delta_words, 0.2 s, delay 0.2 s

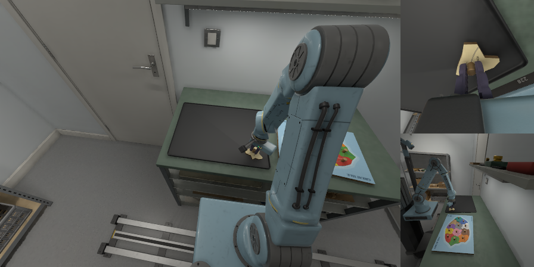R 249 610 375, 0 100 0, 73 0 -69, 14. Base. Camera 637, 0 79 61, 100 0 0

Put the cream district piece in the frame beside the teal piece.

R right 1 up 11 tipaway 0 close 13
